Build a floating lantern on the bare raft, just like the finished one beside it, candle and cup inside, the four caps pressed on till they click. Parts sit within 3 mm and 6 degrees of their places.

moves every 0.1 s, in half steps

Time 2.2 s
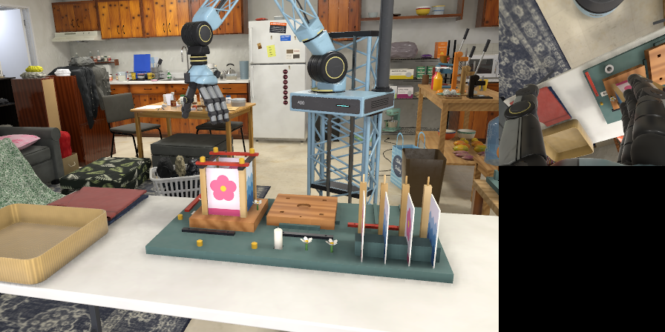C516 R454557621500600500575500434152t500408676i530590678m500590678r470590678e517420690

hold
B505500500
B516500500
B525500500
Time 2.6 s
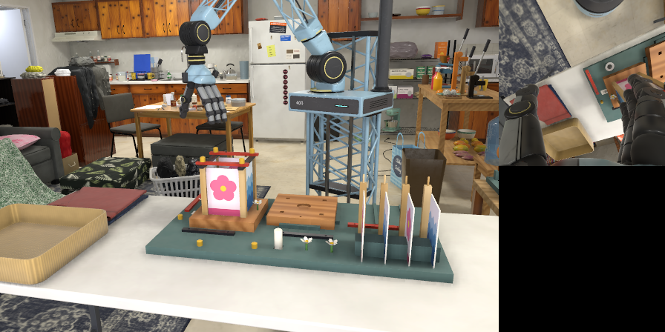C516 R451557618499600499575500434152t500408676i530590678m500590678r470590678e515420687

B525500500
B515500500
hold
hold
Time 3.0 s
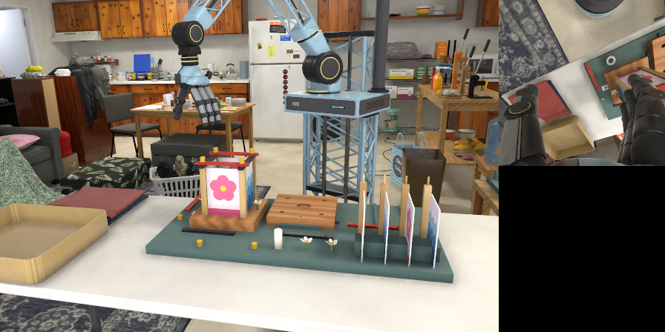C516 R447557613500600500575500434152t500408676i530590678m500590678r470590678e511420682

hold
hold
hold
hold
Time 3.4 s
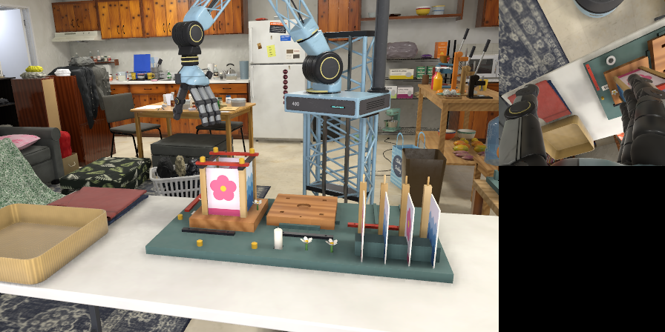C516 R447557613500600500575500434152t500408676i530590678m500590678r470590678e511420682

hold
hold
Ri500504498r500504498
Ri500515493r500515493
Ri500524487r500524487
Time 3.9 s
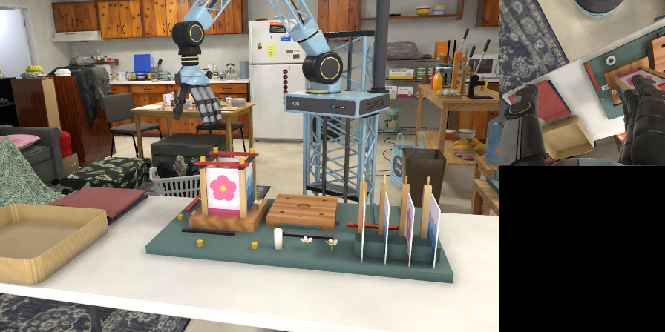C516 R447557613500600500575500434152t500408676i530599674m500590678r470599674e511420682

Ri500528483r500528483
Ri500521485r500521485
hold
hold
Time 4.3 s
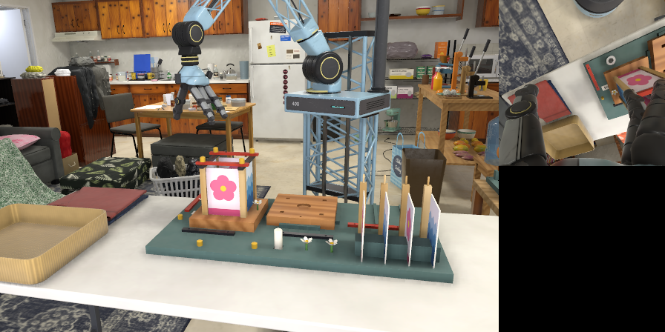C516 R447557613500600500575500434152t500407676i530623658m500590678r470623658e511420682

hold
R504500495500504500500t500501500m500499500
R509500489500510500500t500504500m500496500
R520502473500522500500t500508500m500493500
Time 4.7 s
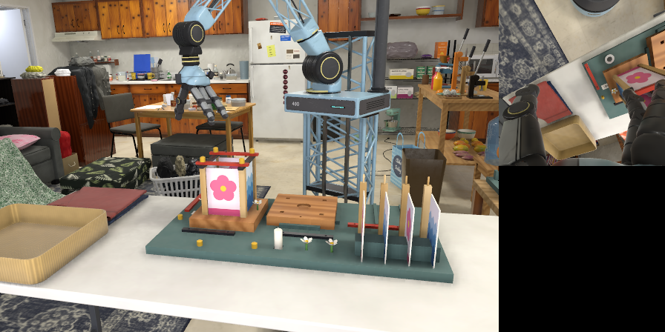C516 R448557612500600500573500432152t500409676i530624657m500588678r470624657e511420681

R532502459500536500500t500510500m500491500
R545504443499550498500t500511500m500490500
R556506430497560500500t500509499m500489499
R558508424497564500500t500507499m500490499
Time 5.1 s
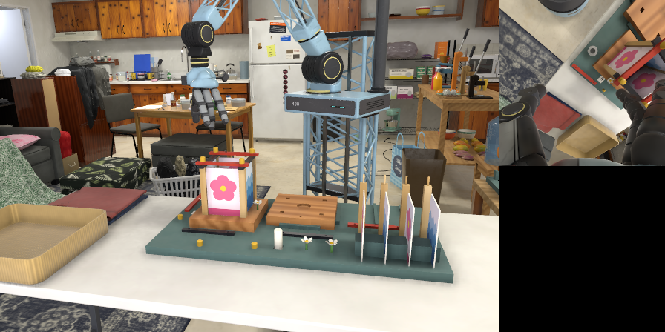C516 R459559598500600498538498407128t500422676i530624657m500573678r470624657e516420673

R560506422497566500500t500506499m500490499
R560508422499568498500t500506500m500490500
R562510421497568500500t500507500m500489500
R562512421498566501500t500508500m500489500
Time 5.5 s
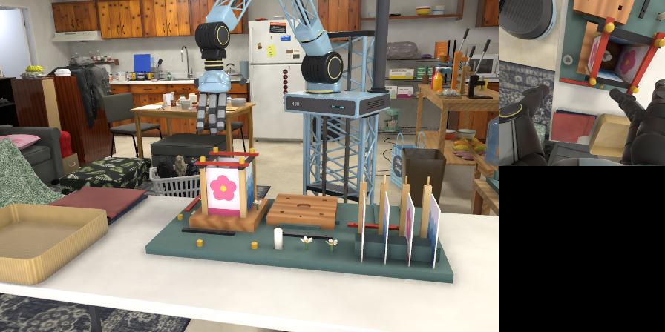C516 R472561580499600497487497401109t500429676i530624657m500561678r470624657e523421660

R562510421498566501500t500509500m500489500
R562512421497566502500t500509500m500489500
R562512421497566502500t500509500m500488497
R562514421497568502500t500509500m500488492
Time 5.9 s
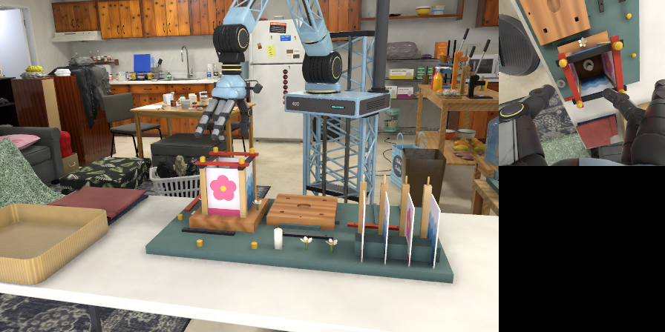C516 R484563565497600497445496417088t500437676i530624657m500549677r470624657e532424647

R562514421497568502500t500509500m500488487
R562514421497566502500t500509500m500490486
R562514421497566502500t500509500m500496493
R562516421498566501500t500510495m500496495
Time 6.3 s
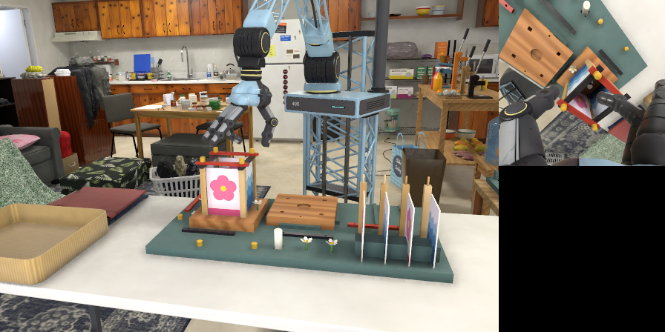C516 R498567545494600498408494461063t500449676i530624657m500535662r470624657e544430633

R560516422500566503500t500511490m500497498
R560518420500568503500t500511485
R562520421500568503500t500510486
R562526421500566503500t500507496m500496499
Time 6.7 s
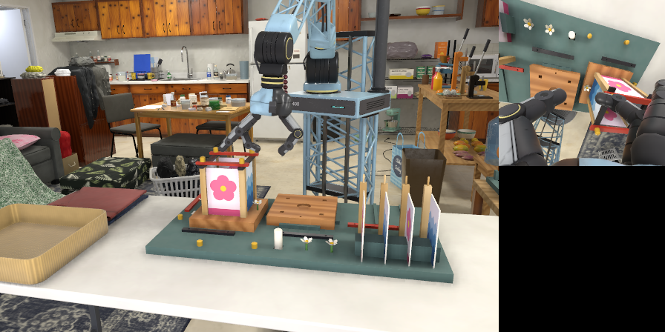C516 R512571528493600502401493512046t500463661i530624657m500532660r470624657e556440618

R560532420500566503500t500504503i500496504m500489496r500496503
R560542420500568503500t500496502i500500499m500501500r500500499
R560552422501566504500t500500496i500501499m500503501r500501499
R556562427500562503500t500501496
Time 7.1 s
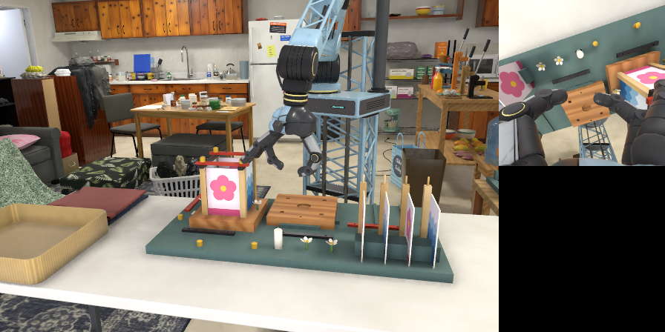C516 R525581510493599507420490559043t500464660i530624657m500530660r470624657e568458604

R551570434500556503500t500502497
R537578449498544501500m500501500
R528580463498530501500t500501499
R515576479498518501500
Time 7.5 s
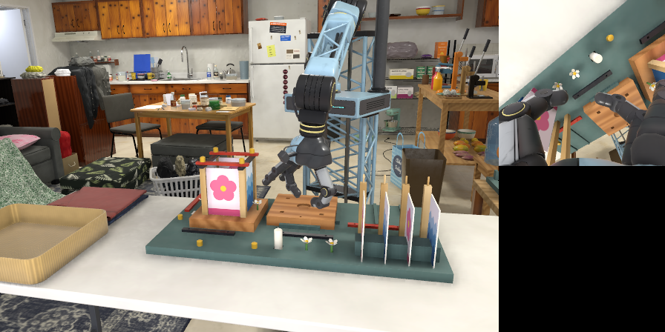C516 R532596501494599509440489579043t500465658i530625657m500532660r470624657e572478593

R506572491497508500500
R500562497
R498548501
R498530501
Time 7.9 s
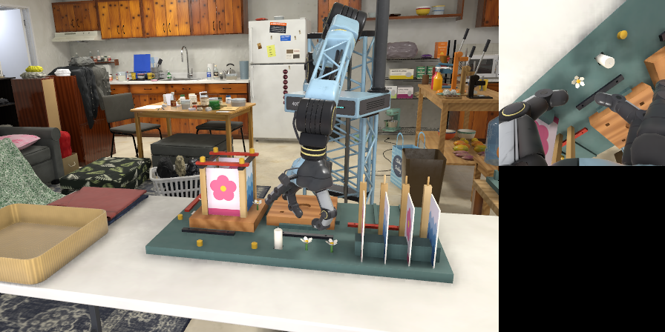C516 R533610499494599509443489582043t500465658i530625657m500532660r470624657e572487590

R500516500500500500500
hold
hold
R500500503
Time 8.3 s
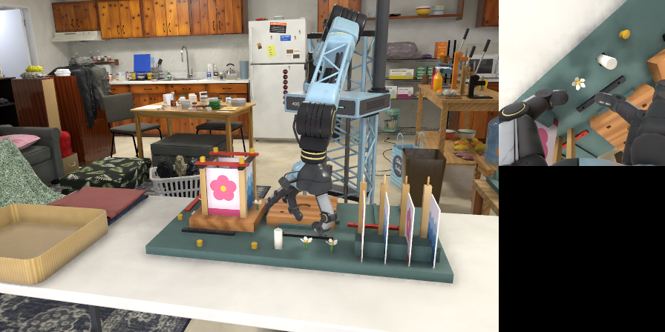C516 R533611499494599509443489582043t500466658i530625657m500532660r470624657e571489589

hold
hold
R500508500
R497518500
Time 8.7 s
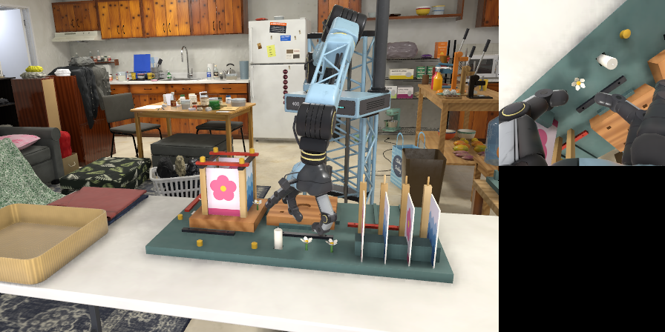C516 R533613499494599509443489582043t500466658i530625657m500532660r470624657e571489589

R497532500
R497542500
R498548501499500498500
R498548501
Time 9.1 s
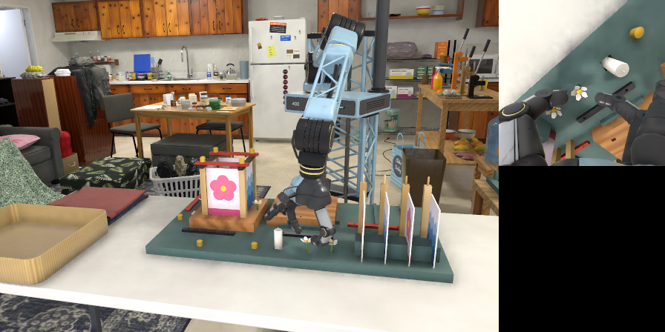C516 R532622499495599509443490582043t500466658i530625657m500532660r470624657e570495588

R500538500
R500526500
R500516500
R500508500
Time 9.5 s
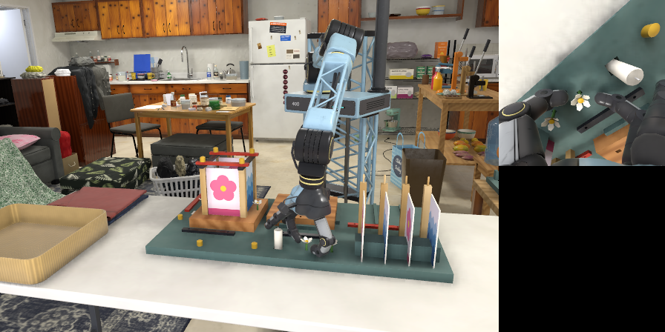C516 R532628499495599509443490582043t500466658i530625657m500532660r470624657e569499587

R500504500
hold
Rt500503500m500498500
Rt500506500m500495500
hold
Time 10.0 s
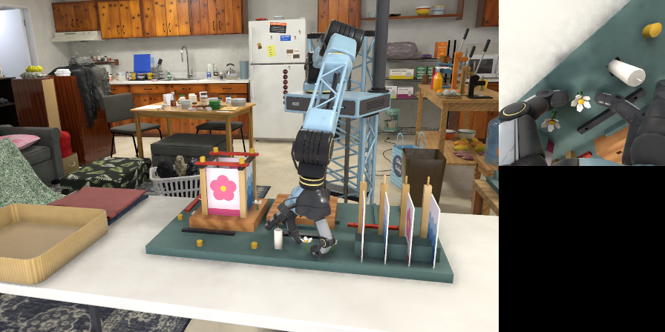C516 R533628499495600508443490582039t500468658i530625657m500530660r470624657e569500587

Rt500505500m500495500
Rm500495500
Rt500503500m500495500
Rt500503500m500495500
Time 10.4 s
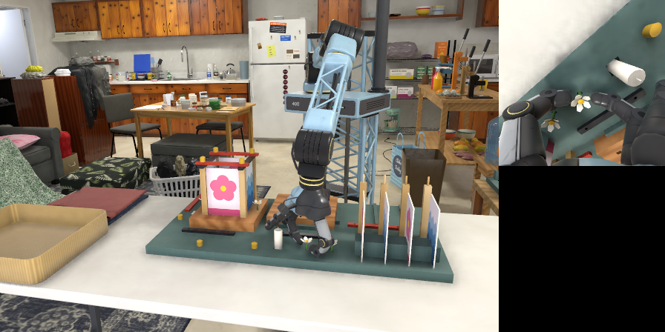C516 R532628499495600508443490582029t500472658i530625657m500524660r470624657e569500587

Rt500503500m500495500
Rt500503500m500495500
Rt500504500m500495500
Rt500504500m500495500
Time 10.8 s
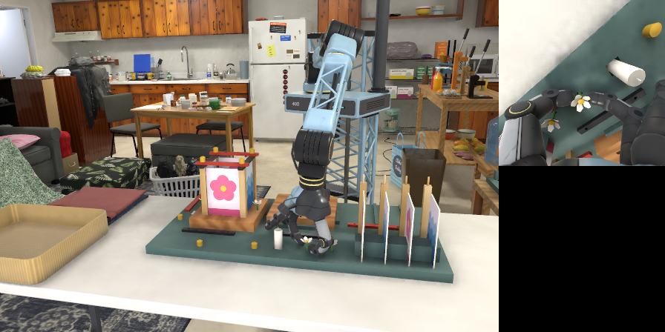C516 R532628499495600508443490582020t500475658i530625657m500518660r470624657e569500587

Rt500504500m500495500
Rt500504499m500495500
Rt500504499m500495500
Rt500505500m500495500
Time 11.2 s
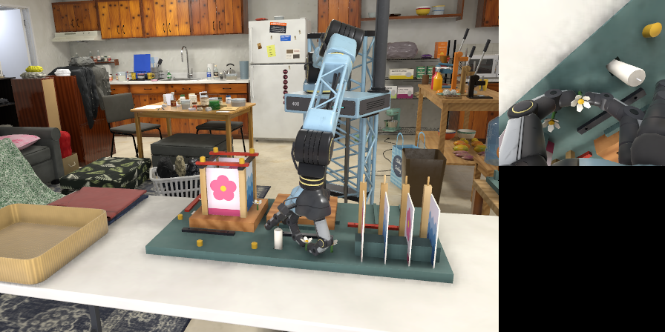C516 R532628499495600508443490582009t500480658i530625657m500512660r470624657e569500587

Rm500495500
Rt500505500m500496500
Rt500500499m500499499
Rt500501498i500498502m500496497r500498502
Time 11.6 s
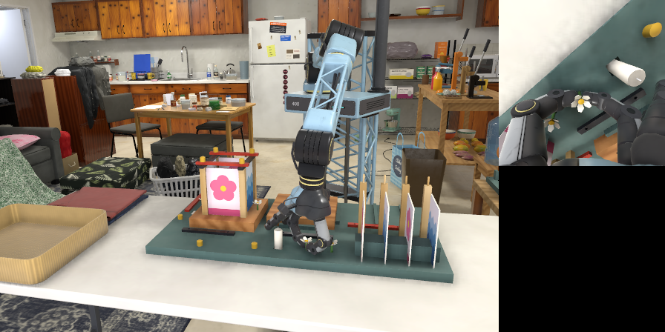C516 R532628499495600508443490582003t500483659i530625657m500509661r470624657e569500587

Rt500503497i500493506m500493495r500493506
R500498500m500493496r500493506
R500494500t500504498i500492506r500492506
R498490501t500505498i500492506m500494497r500492506
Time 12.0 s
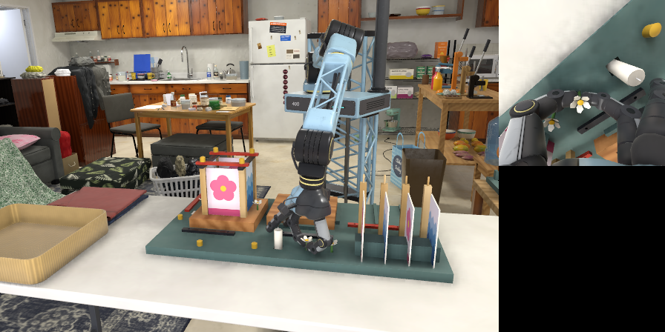C516 R533628499495600508443490582002t500483657i530618663m500508659r470617663e569499587

R498480501i500492506r500492506
R500474500i500492505r500492505
R500472500i500492505m500493497r500492505
R501478502i500492505r500492505
